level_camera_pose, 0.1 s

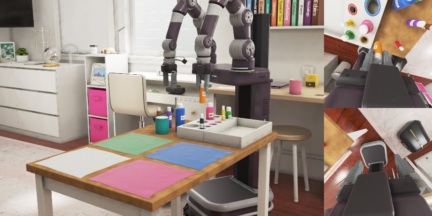R 40 305 2237, 0 100 0, -40 0 92, 94. L 192 279 1910, -1 100 -1, -90 -1 44, 28. Base. Camera 465, 0 19 98, 100 2 0
R510576809500600500460500592094 L548570728499600499410499544028 B500500500

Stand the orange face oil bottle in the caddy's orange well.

L559571725499600499410500544026
